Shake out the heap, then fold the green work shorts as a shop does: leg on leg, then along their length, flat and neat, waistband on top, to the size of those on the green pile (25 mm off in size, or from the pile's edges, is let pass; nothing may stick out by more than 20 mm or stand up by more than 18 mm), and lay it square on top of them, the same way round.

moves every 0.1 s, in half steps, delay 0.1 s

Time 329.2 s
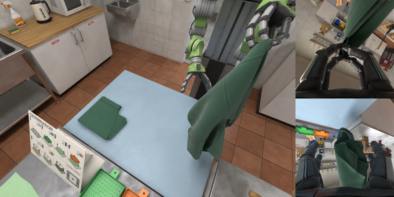C551 R569651390499558418600500499126t518426647i518574647m482574647r482426647e588664498 L580554344454543422586545474000t517501642i518491647m482492647r482504643e622601406

hold
hold
hold
hold
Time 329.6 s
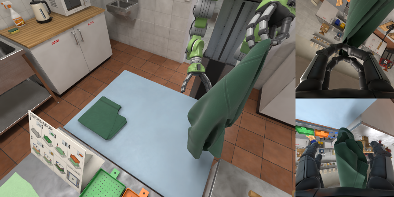C551 R569651390499558418600500499126t518426647i518574647m482574647r482426647e588664498 L580554344454543422586545474000t517501642i518491647m482492647r482504643e622601406

hold
hold
hold
hold
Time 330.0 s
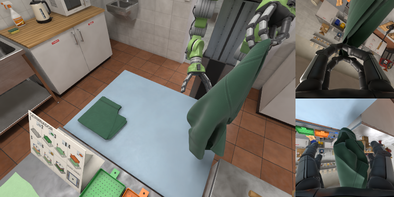C551 R569651390499558418600500499126t518426647i518574647m482574647r482426647e588664498 L580554344454543422586545474000t517501642i518491647m482492647r482504643e622601406

hold
hold
hold
hold
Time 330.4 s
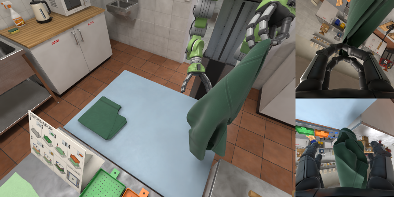C551 R569651390499558418600500499126t518426647i518574647m482574647r482426647e588664498 L580554344454543422586545474000t517501642i518491647m482492647r482504643e622601406

hold
hold
hold
hold
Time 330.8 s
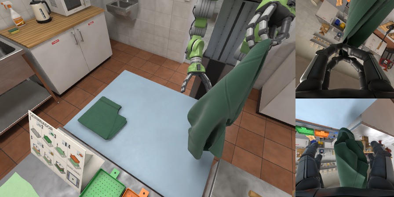C551 R569651390499558418600500499126t518426647i518574647m482574647r482426647e588664498 L580554344454543422586545474000t517501642i518491647m482492647r482504643e622601406

hold
hold
hold
hold
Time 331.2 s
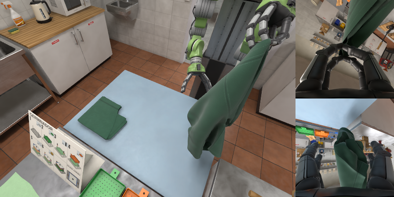C551 R569651390499558418600500499126t518426647i518574647m482574647r482426647e588664498 L580554344454543422586545474000t517501642i518491647m482492647r482504643e622601406

hold
hold
hold
hold
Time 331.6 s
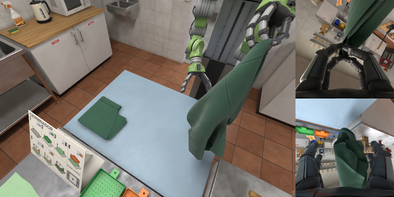C551 R569651390499558418600500499126t518426647i518574647m482574647r482426647e588664498 L580554344454543422586545474000t517501642i518491647m482492647r482504643e622601406

hold
hold
R504482502497502499500t500504500i500496500m500496500r500504500 L504496502505496509500
R505464501496504500500t500509500i500491500m500491500r500509500 L504496502510490517500
R505454501496504500500t500512500i500489500m500489500r500512500 L504496502512488521500
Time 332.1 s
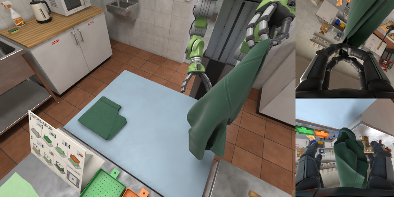C551 R569649390498557418600500498126t518428647i518571647m482571647r482429647e588663497 L580554344454543423584549477000t517501642i518491647m482492647r482504643e622601406

R507456500496504500500t500510500i500489500m500489500r500511500 L503498505511488519500
R507456500t500507500i500489500m500489500r500511500 L502498503511488519500
R505456501497504502500t500505500i500489500m500489500r500511500 L502498503512488521500
R505456501496504500500t500505500i500489500m500489500r500511500 L502496503512488521500t502481488
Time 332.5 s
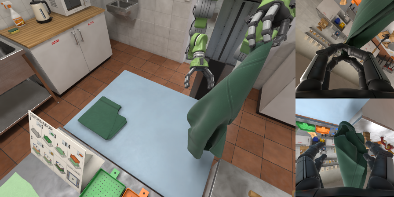C551 R570638390495554416600501494097t518442647i518555647m482555647r482445647e587661493 L580554344455544422576564491000t517501642i518491647m482492647r482504643e622601406

R508458502496504500500t500506500i500489500m500489500r500511500 L502496503512490521500
R507456500496504500500t500507500i500491500m500491500r500504500 L502498503511490519500
R505456501496504500500t500508500i500496500m500496500r500504500 L505498504511488519500
R505456501496504500500t500509500i500497500m500497500r500504500 L505496504514488519500
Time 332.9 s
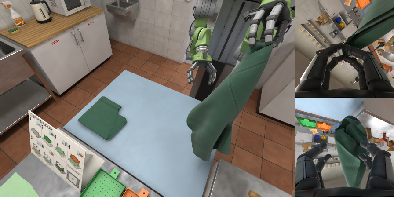C551 R571630389493552415600500492080t518449647i518545647m482545647r482453647e587658488 L579554344455544423568573502000t517501642i518491647m482492647r482504643e621601405

R507456503496504500500t500500499i500495500m500495500r500506500 L502496503514488519500
R507456503496504500500t500510499i500478497m500478497r500521497 L502498503511488519500
R505456501496504500500t500501500i500500499m500500499r500501500 L502498503511488519500
R507456500496504500500t500505500i500498500m500498500r500503500 L502498503512488521500
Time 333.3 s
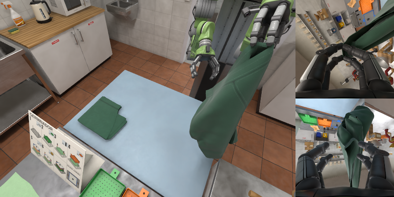C551 R572621389490549413599500489060t518457646i518533646m482533646r482466646e587655484 L580554344455545423556581515000t517501642i518491647m482492647r482504643e621600405

R507456500496504500500t500499500i500511501m500511501r500490501 L502496503512488521500
R505458501496504500500 L504496502511490519500
R507460503497504502500 L505496504510490517500
R507474503 L503498505507494512500
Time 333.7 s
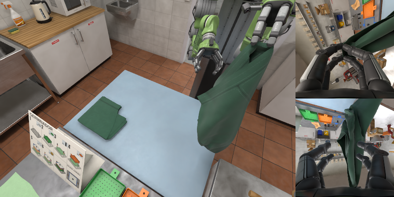C551 R573612389487546412599500485068t518457646i518542647m482542647r482458647e587651479 L580554344455546424542587527000t517501642i518491647m482492647r482504643e620600404

hold
L502498503
hold
hold
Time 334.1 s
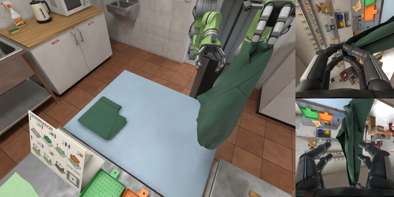C551 R573610389486546412599500485069t518457646i518543647m482543647r482457647e587650478 L580554344454546424538587530000t517501642i518491647m482492647r482504643e621600404

R501498502
hold
hold
hold
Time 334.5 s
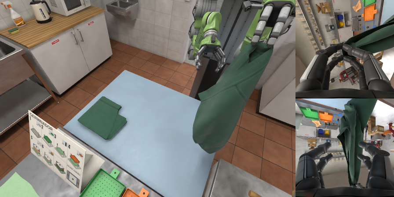C551 R573610389486546412599500485069t518457646i518543647m482543647r482457647e587650478 L580554344454546424538587530000t517501642i518491647m482492647r482504643e621600404

hold
hold
hold
hold
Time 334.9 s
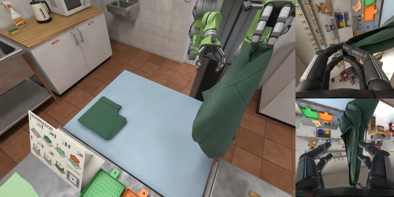C551 R573610389486546412599500485069t518457646i518543647m482543647r482457647e587650478 L580554344454546424538587530000t517501642i518491647m482492647r482504643e621600404

hold
hold
hold
hold
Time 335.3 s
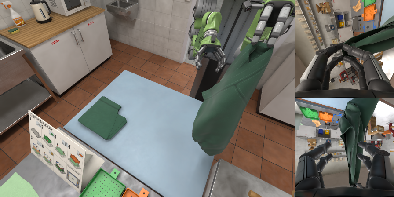C551 R573610389486546412599500485069t518457646i518543647m482543647r482457647e587650478 L580554344454546424538587530000t517501642i518491647m482492647r482504643e621600404

hold
hold
hold
hold
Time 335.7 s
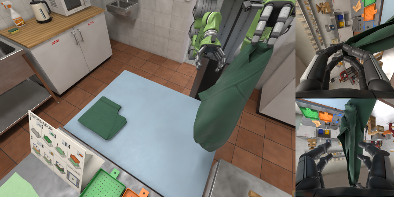C551 R573610389486546412599500485069t518457646i518543647m482543647r482457647e587650478 L580554344454546424538587530000t517501642i518491647m482492647r482504643e621600404

hold
hold
hold
hold
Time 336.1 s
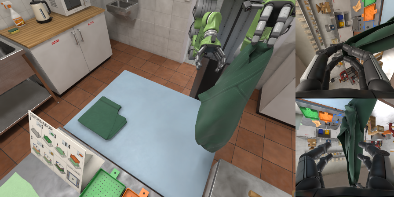C551 R573610389486546412599500485069t518457646i518543647m482543647r482457647e587650478 L580554344454546424538587530000t517501642i518491647m482492647r482504643e621600404

hold
hold
hold
hold
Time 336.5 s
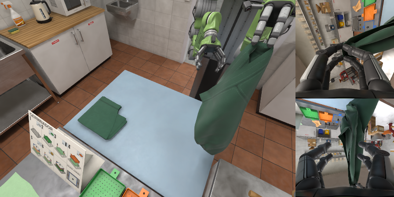C551 R573610389486546412599500485069t518457646i518543647m482543647r482457647e587650478 L580554344454546424538587530000t517501642i518491647m482492647r482504643e621600404

hold
hold
hold
hold
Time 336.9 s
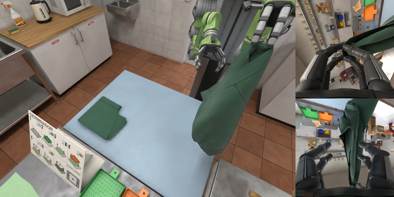C551 R573610389486546412599500485069t518457646i518543647m482543647r482457647e587650478 L580554344454546424538587530000t517501642i518491647m482492647r482504643e621600404

hold
hold
hold
hold
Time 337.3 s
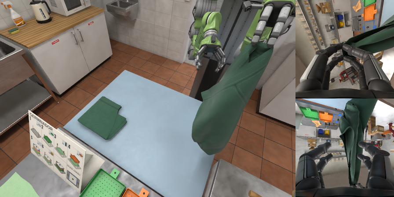C551 R573610389486546412599500485069t518457646i518543647m482543647r482457647e587650478 L580554344454546424538587530000t517501642i518491647m482492647r482504643e621600404

hold
hold
hold
hold
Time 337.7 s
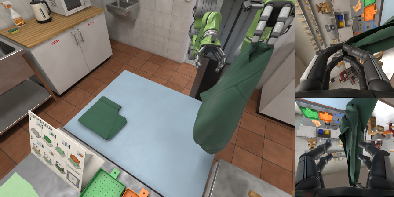C551 R573610389486546412599500485069t518457646i518543647m482543647r482457647e587650478 L580554344454546424538587530000t517501642i518491647m482492647r482504643e621600404

hold
hold
hold
hold
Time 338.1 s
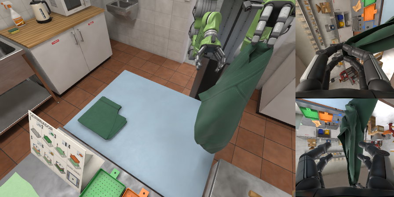C551 R573610389486546412599500485069t518457646i518543647m482543647r482457647e587650478 L580554344454546424538587530000t517501642i518491647m482492647r482504643e621600404

hold
hold
hold
hold
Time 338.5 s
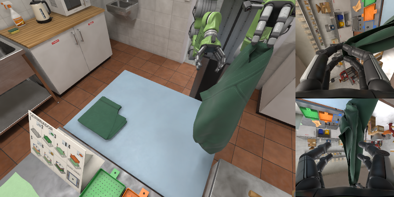C551 R573610389486546412599500485069t518457646i518543647m482543647r482457647e587650478 L580554344454546424538587530000t517501642i518491647m482492647r482504643e621600404

hold
hold
hold
hold
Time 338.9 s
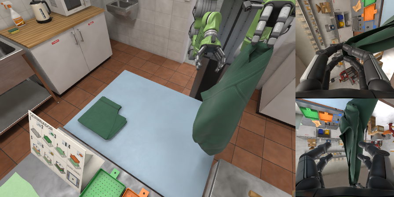C551 R573610389486546412599500485069t518457646i518543647m482543647r482457647e587650478 L580554344454546424538587530000t517501642i518491647m482492647r482504643e621600404

hold
hold
hold
hold
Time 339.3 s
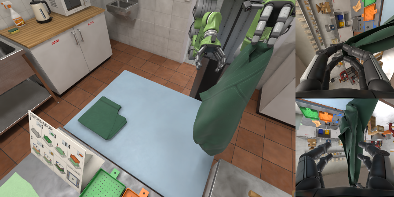C551 R573610389486546412599500485069t518457646i518543647m482543647r482457647e587650478 L580554344454546424538587530000t517501642i518491647m482492647r482504643e621600404

hold
hold
hold
hold
